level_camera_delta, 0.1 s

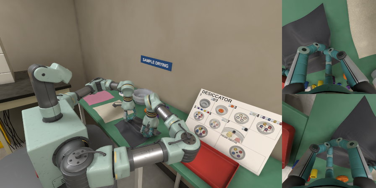R 69 585 633, -1 100 0, -66 0 75, 5, tips 0 4 144, 10 6 140, -12 10 144. L -73 583 798, 0 100 0, -65 0 76, 15, tips 0 -9 141, 15 -10 143, -16 -10 143. Base. Camera 616, 1 44 90, 100 -3 0

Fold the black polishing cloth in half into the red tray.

R500495500500500500508t500520485i487492492m527482481 L500496500500500500485t500487489i481512488m521513487 B500500500
